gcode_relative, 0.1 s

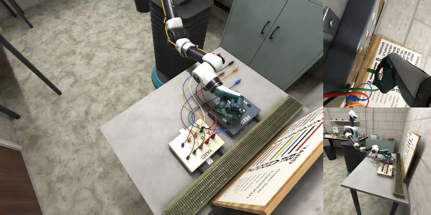R 781 -433 96, 76 -59 -28, 64 76 13, 0, tips 17 38 106, 19 53 108, 6 45 62, -11 43 56, -22 42 51. Base. Camera 829 -791 694, -40 26 -88, 62 78 -5

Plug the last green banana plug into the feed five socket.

G91 G1 X-0.2 Y0.2 Z-2.1
